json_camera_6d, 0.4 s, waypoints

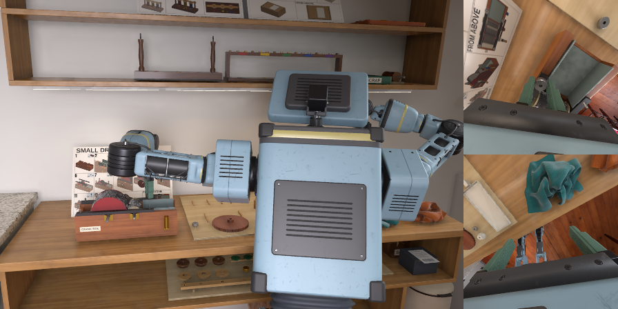R 486 29 1505, -2 97 24, 99 5 -9, 110. L -327 156 1547, -3 97 24, 48 23 -85, 24. Base. Camera 654, 2 -97 -24
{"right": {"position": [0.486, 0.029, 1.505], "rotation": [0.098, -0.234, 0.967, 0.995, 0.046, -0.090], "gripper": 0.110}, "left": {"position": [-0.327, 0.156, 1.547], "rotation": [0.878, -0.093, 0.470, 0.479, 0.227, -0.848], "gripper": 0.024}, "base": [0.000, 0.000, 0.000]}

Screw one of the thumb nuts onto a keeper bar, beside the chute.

{"right": {"position": [0.486, 0.029, 1.505], "rotation": [0.098, -0.234, 0.967, 0.995, 0.046, -0.090], "gripper": 0.110}, "left": {"position": [-0.327, 0.156, 1.546], "rotation": [0.926, -0.067, 0.371, 0.376, 0.236, -0.896], "gripper": 0.019}, "base": [0.000, 0.000, 0.000]}
